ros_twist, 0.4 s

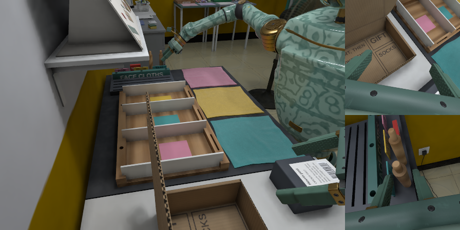R 430 -704 93, 72 -18 -67, -26 -97 -1, 38. L 601 273 243, 35 -61 -71, -87 -50 1, 110. Base. Camera 885 407 522, -35 -75 -57, -91 42 -1

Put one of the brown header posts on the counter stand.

right_twist: {linear: {x: 0.045, y: -0.010, z: -0.040}, angular: {x: 0.00, y: 0.00, z: 0.00}}
right_gripper: {position: 0.038}
left_twist: {linear: {x: 0.000, y: 0.000, z: 0.000}, angular: {x: 0.00, y: 0.00, z: 0.00}}
left_gripper: {position: 0.110}
cmd_vel: {linear: {x: 0.000, y: 0.000}, angular: {z: 0.000}}
